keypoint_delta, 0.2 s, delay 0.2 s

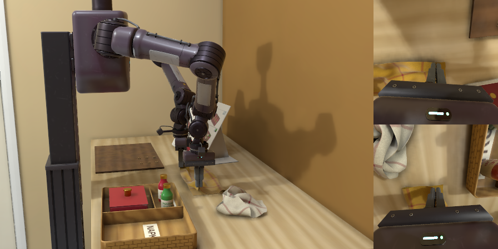R 39 528 1505, 0 100 0, -98 0 -18, 2. L -30 528 1753, 0 100 0, -2 0 100, 2. Base. Camera 573, 0 20 98, 100 1 0

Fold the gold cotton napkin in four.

R511521503504501500495501499 L510521502499500504500500495 B500500500
